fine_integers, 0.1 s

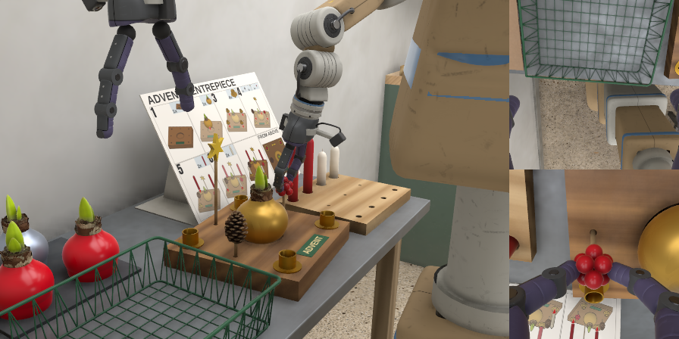R 399 -268 108, 26 1 -97, -1 100 1, 22, tips 0 -20 145, 0 19 146. L 372 172 337, 0 0 -100, 0 -100 0, 126, tips 0 75 146, 0 -74 147. Base. Camera -11 650 464, 44 -84 -31, -89 -46 0
39868,-26804,10817,-109,28786,158,2178,0,-1976,14536,0,1862,14627,37185,17172,33707,-31412,-1,31,12610,0,7456,14602,0,-7401,14657,0,0,0

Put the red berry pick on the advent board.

39934,-26774,9760,-105,28773,158,730,0,-516,13968,0,-454,13631,37191,17171,33707,-31416,-1,21,12610,0,7456,14602,0,-7401,14657,3,2,3
